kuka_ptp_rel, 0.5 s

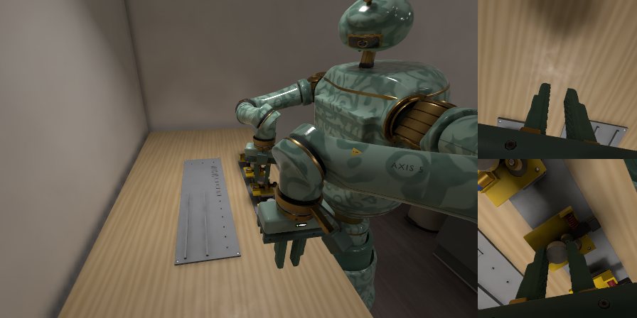R joints 81 13 -80 111 -150 127 161, 377 4 84, 0 1 -100, -94 35 0, 23. L joints 125 73 -115 115 128 -103 -17, 429 366 147, 0 -1 -100, 100 0 0, 18. Torso joints 283. Base. Camera 567 620 495, -16 -87 -47, -99 17 1

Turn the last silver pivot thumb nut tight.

R: PTP_REL {A1 1.04, A2 0.26, A3 -0.95, A4 0.01, A5 1.76, A6 -1.60, A7 -5.38}
R: GRIP(38.2)
L: PTP_REL {A1 0.03, A2 0.07, A3 0.01, A4 0.04, A5 0.01, A6 -0.03, A7 -0.01}
